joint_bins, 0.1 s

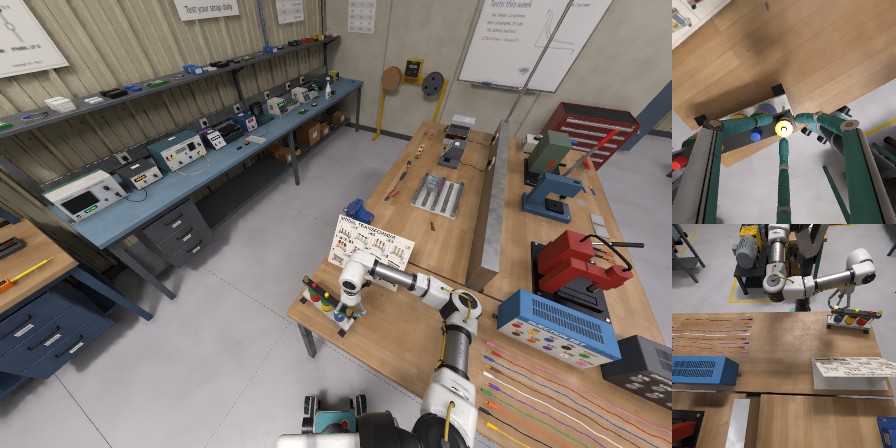R joints 76 36 -77 107 -100 98 69, 443 -69 174, 0 0 -100, -100 2 0, 40, tips 0 -26 200, 23 13 199, -23 13 200. Torso joints 491. Base. Camera 57 -9 1137, 68 -1 -73, -2 -100 0

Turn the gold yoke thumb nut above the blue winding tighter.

128 128 128 128 128 128 128 46 128 132 128 125 126 128 131 126 128 128 128 128 128
